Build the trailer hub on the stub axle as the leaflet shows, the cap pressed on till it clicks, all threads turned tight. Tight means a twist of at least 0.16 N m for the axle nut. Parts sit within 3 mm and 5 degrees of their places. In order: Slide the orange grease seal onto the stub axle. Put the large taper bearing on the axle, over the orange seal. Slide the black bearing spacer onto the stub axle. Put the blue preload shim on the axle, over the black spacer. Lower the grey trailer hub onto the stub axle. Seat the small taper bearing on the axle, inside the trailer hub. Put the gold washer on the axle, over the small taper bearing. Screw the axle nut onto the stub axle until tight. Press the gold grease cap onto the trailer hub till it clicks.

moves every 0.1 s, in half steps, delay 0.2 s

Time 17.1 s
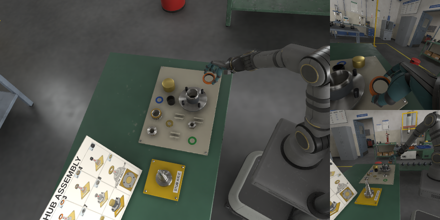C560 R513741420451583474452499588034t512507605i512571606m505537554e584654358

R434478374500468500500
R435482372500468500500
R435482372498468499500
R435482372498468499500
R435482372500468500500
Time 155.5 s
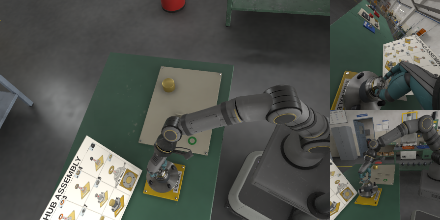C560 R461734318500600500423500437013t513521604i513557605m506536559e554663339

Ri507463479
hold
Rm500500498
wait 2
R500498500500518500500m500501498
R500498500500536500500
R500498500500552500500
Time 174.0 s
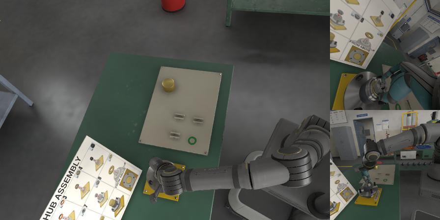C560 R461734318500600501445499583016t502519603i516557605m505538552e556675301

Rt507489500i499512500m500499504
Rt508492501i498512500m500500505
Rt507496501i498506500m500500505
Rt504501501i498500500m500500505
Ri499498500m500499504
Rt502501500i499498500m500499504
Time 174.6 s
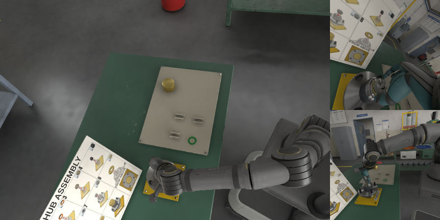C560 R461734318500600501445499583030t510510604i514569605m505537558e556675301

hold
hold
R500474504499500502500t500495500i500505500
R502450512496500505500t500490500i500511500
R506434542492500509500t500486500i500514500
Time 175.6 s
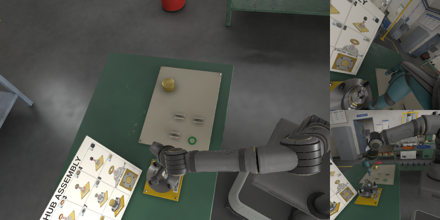C560 R463724332491599494445500583049t513497604i513581605m505536562e561666308

R520524648488498517500
R519524649488498519500
R522524648488500519500
R521524650488500519500
R521524650488500517500
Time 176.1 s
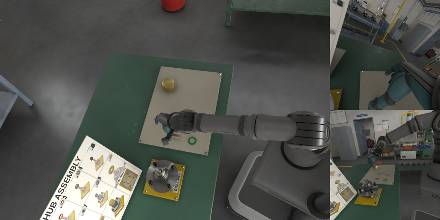C560 R466728360479597486444500583049t513497604i513581605m505536562e563659322

R519524649488500517500
R519524649488500517500
R521524650488500519500
R520522652488500519500
R522522653488500519500
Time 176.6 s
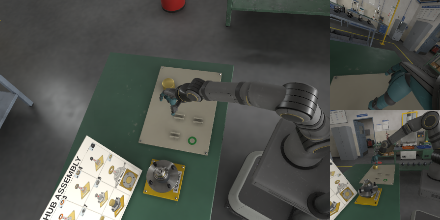C560 R470734389468592478444501583049t513497604i513581605m505536562e562658342

R522522653488500519500
R521522650488500519500e507544616
R519526645488500519500e504552608
R513530632490500518500
R504540593492500514500
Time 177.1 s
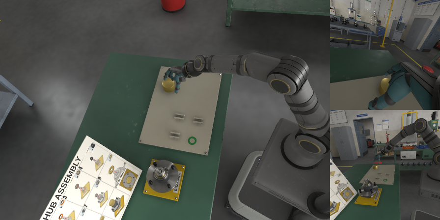C560 R473738418458586470443501582049t513497604i513581605m505536562e563665366

R495544552493500510500
R492536518497500507500
hold
hold
hold
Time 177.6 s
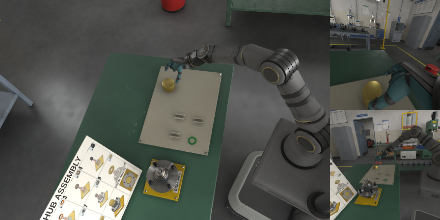C560 R473745429452581466443500582049t513497604i513581605m505536562e563673377

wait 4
R498500499
hold
hold
hold
Rt500499500i502503500m500501510
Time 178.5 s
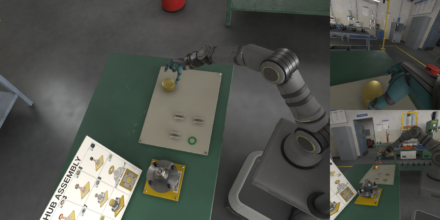C560 R472746429452581467443500582049t513497604i513581605m505536562e563673377

Rt500496500i505505500m499511528
Rt500494499i506506499m499535539
Rt500494499i505504499m500547530
Rm501542513
Rm501524502
hold
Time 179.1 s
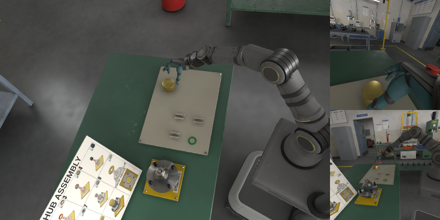C560 R472746429452581467443500582080t512490603i519586605m505580605e563673377

hold
R492516494t500505501i500496500m500495500
R484534487i500496500
R478546484t500506501i500498500m500495500
R480546485t500504500m500496500
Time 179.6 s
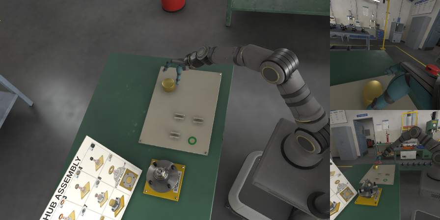C560 R471748428452581467443500582078t513493604i519581607m505585605e562674378

R485538489i501503498
R491532492t500501500i501504498
R493520495t500509501i500503499m500495500
Rt500500501i501505498m501500500
Rt500498500
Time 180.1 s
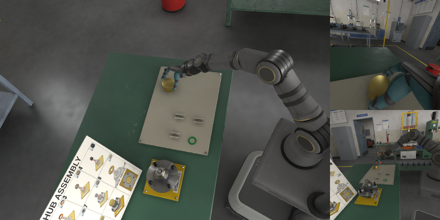C560 R468755426452581467443500582069t513499604i520579607m505581605e561678380

Ri501505498m500502500
Ri500504498
Ri500504498
Rt500505500i500501498m500494500
Rt500511500i500496498m500489500
Rt500511500i500494499m500488500
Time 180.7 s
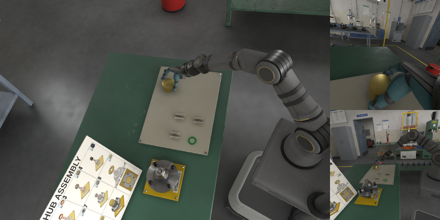C560 R468756426452581467443500582070t513498605i520581607m505580605e560678380

Rt500509500i500491499m500495500
Rt500499500i501500500m500499500
Rt500506500i500499500m500497499
Rt501512499i500497500m500493499
Rt501517499i499494500m500492499
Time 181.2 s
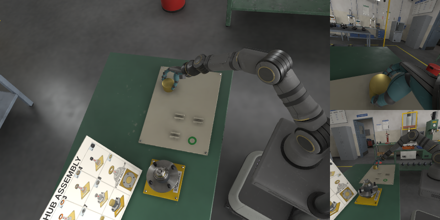C560 R468756426452581467443500582055t513505605i520575605m505572605e560678380

Rt501515499m500491499
Rt500517498i499492500m500488498
hold
hold
R500490500
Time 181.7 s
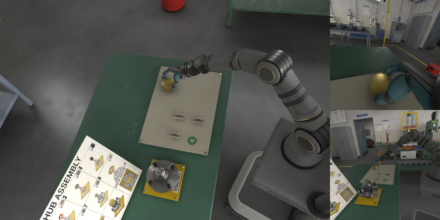C560 R468756426452581467443500582052t513508605i520572605m505572605e560678380

R500478500500498500500
R500458500500496500500
R501440498500492500500
R498424480500486500500
R497414455500482500500
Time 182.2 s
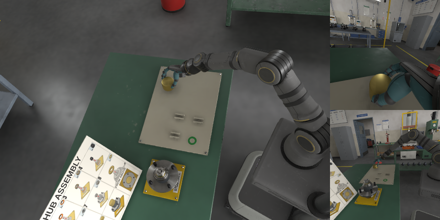C560 R468751426452581466442500581052t512507605i520572605m505572605e560676378

R495426420500478500500
R494444391498476499500
R494462371498474499500
R493470364500474500500
R493472362500474500500
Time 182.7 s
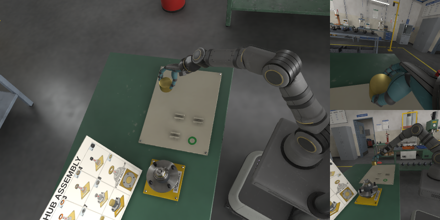C560 R467738410458581459431500572052t512507605i520572605m505572605e563667370

R492472362500474500500
R492472362500474500500
R492472362500474500500
R493472362498474499500
R493472364498476499500
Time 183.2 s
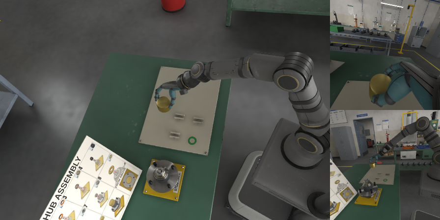C560 R465732383465581453419499559052t512507605i520572605m505572605e567660361

R493472364498474499500
R491472363500476500500
R491472363500474500500
R492472362500474500500
R493472364500474500500
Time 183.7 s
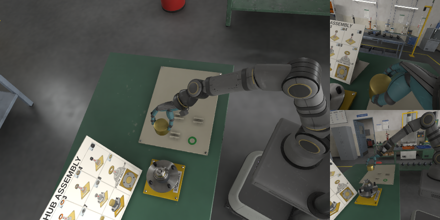C560 R464727355474581448410500545052t512507605i520572605m505572605e569656353

R493472364500476500500
R493474369500476500500
R493480378498478499500
R495494400497482501500
R495508424497486501500
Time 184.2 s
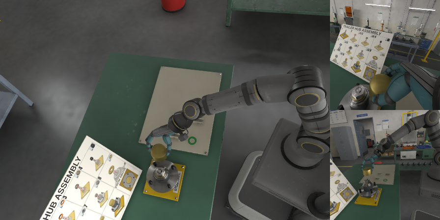C560 R462722328483581444404500529052t512507605i520572605m505572605e568655346

R497512455
R498508480500496500500
R501502494
hold
hold
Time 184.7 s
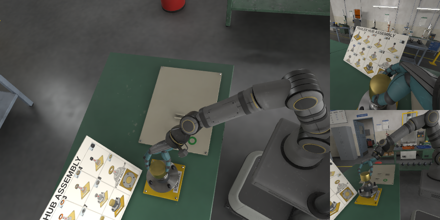C560 R461723318486581443403500523052t512507604i520572605m505572605e566656345

hold
hold
R500498504
hold
hold
R500500504
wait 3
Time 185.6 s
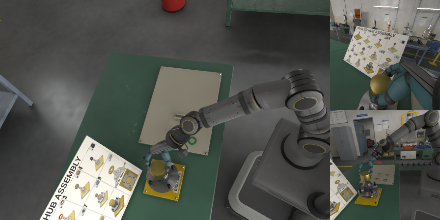C560 R462723318487581443403500523052t512507604i520572605m505572605e566656345

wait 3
R502506501502500501500i500494500
R504514502503500503500
R504524502
R503532503
R500532504
R501530503
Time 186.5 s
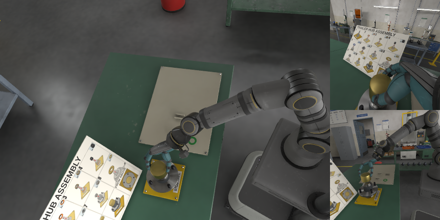C560 R462726318486581444403499523052t512508604i520572605m505572605e565657346

R501526503
R501524503
hold
hold
hold
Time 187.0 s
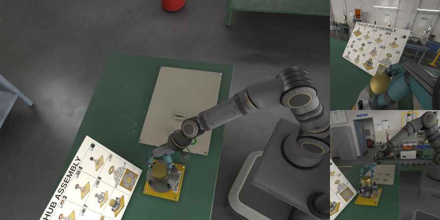C560 R462732318485581444403498523052t512508604i520572605m505572605e563658349

hold
Rt501523497i499491500m500486498
Rt503539489i499482498m499478494
Rt506552478i498473495m499470490
Rt506553477
R500500500t506553476i497472494m500469489
R500506500
R500512500t506553475
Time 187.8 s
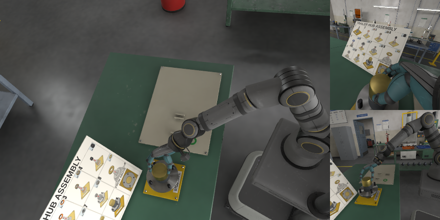C560 R462733319485581444403498523049t513509605i521572606m504571605e563658349

R501518503
R501524503
hold
R500522500
hold
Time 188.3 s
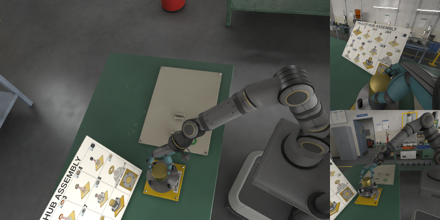C560 R462734319485581444403497523049t516510605i521572606m505571605e562659351

hold
hold
hold
hold
hold
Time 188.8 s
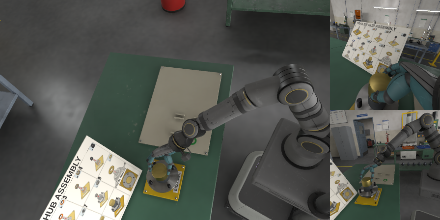C560 R462734319484581444403497523049t518510605i521572605m505571605e562659351

hold
R499522497
R499526497
R501528498
hold
hold
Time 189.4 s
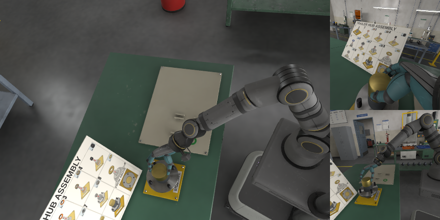C560 R462734319484581444403497523049t518509605i521572605m505570605e562659352

R499524497
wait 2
R499516497t499530493i498485499m500484497
R499510497t500501500i500500501m500499500
R500502496t500499500i500501500m500501500
R500496496t499499500i500502500m500502500
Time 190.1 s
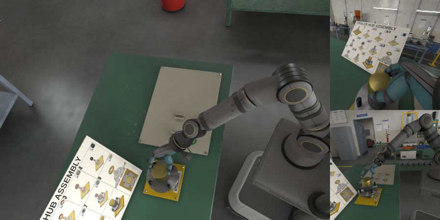C560 R462735319484581444403497523050t520508605i521572606m505570605e562660352

Rt499500500i500502500m500502500
R500488500t500499500i500503500m500502500
R501472503t498492499i500508500m500507500
R501448507t496488499i499510500m500514500
R504422517t495487499i499511498m500515500
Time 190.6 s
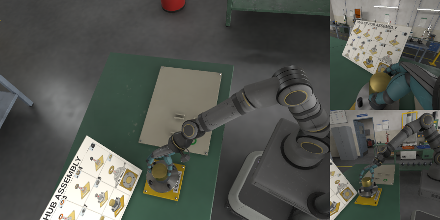C560 R462734318485581444403498523057t519505605i521576606m505574605e562659350

R507402529t496493500m500509500
R511390541m500501500
R512386549i500501500m500497500
R512400544i500498501
R510420537t499501500i500496501
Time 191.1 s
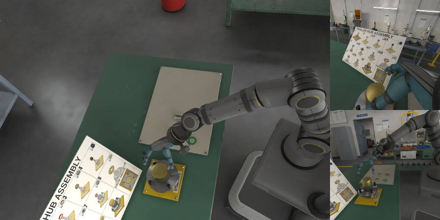C560 R463718323485581444403498523080t514492604i520589604m505588605e570654345

R507450525i500497501
hold
hold
hold
hold
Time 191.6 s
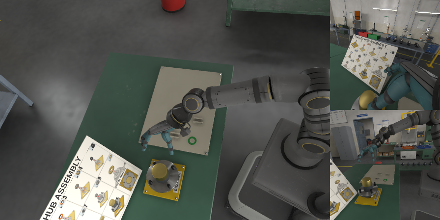C560 R464705328485581444403498523080t513493604i520586605m505586605e574653344

hold
hold
hold
hold
hold
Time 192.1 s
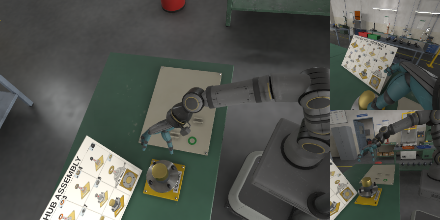C560 R464705328485581444403498523080t513493604i520586605m505586605e574653344

hold
hold
hold
hold
hold
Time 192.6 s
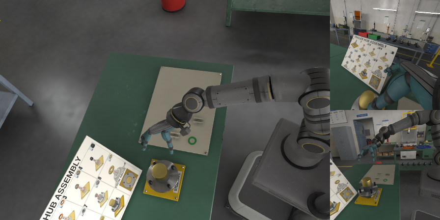C560 R464705328485581444403498523080t513493604i520586605m505586605e574653344

done
